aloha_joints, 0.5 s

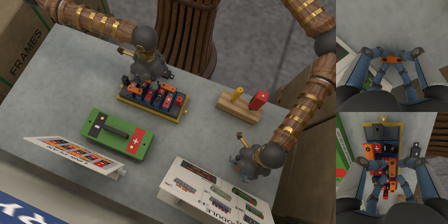R joints 19 87 -92 111 87 -90 -43, 552 61 965, 0 -2 -100, -70 72 -2, 49, tips 0 -35 179, 34 0 179, 0 34 178, -34 0 179. L joints 64 83 -99 78 85 -79 22, 718 564 854, 0 0 -100, -99 -13 0, 31, tips 0 25 179, 27 1 178, 0 -25 178, -27 -1 178. Torso joints 302. Base. Camera 941 303 1897, -29 -12 -95, -38 92 0
[1.122, 1.454, -1.735, 1.357, 1.486, -1.382, 0.380, 0.16, 0.000, 0.025, 0.179, 0.027, 0.001, 0.178, 0.000, -0.025, 0.178, -0.027, -0.001, 0.178, 0.338, 1.526, -1.601, 1.935, 1.512, -1.577, -0.746, 0.25, 0.000, -0.035, 0.179, 0.034, 0.000, 0.179, 0.000, 0.034, 0.178, -0.034, 0.000, 0.179, 0.302, 0.000, 0.000, 0.000]

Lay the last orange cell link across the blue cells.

[1.065, 1.507, -1.708, 1.534, 1.508, -1.425, 0.432, 0.08, 0.000, 0.020, 0.176, 0.020, 0.000, 0.175, 0.000, -0.017, 0.175, -0.020, 0.001, 0.175, 0.426, 1.619, -1.497, 2.037, 1.554, -1.613, -0.458, 0.25, 0.000, -0.034, 0.179, 0.035, 0.000, 0.179, 0.000, 0.035, 0.178, -0.035, 0.000, 0.178, 0.301, 0.000, 0.000, 0.000]
